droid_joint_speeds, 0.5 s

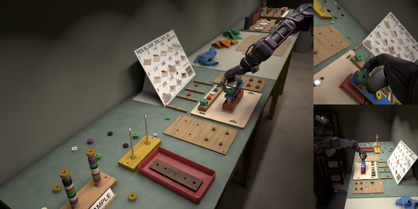R joints 111 22 -114 115 62 -58 84, 478 35 105, 0 0 -100, 93 37 0, 25, tips 11 20 104, 21 59 106, 5 56 105, -8 34 49, -18 33 44. Torso joints 628. Base. Camera -28 862 588, 67 -55 -51, -65 -76 -5

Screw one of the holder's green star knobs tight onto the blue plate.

[0.35, -0.71, -0.36, -0.40, 0.79, -0.49, 1.45, 0.88, 0.003, -0.004, 0.002, 0.000, 0.004, 0.002, -0.001, 0.003, 0.002, -0.002, 0.002, -0.002, 0.000, 0.002, -0.002, -0.001, 0.000, 0.000, 0.000]
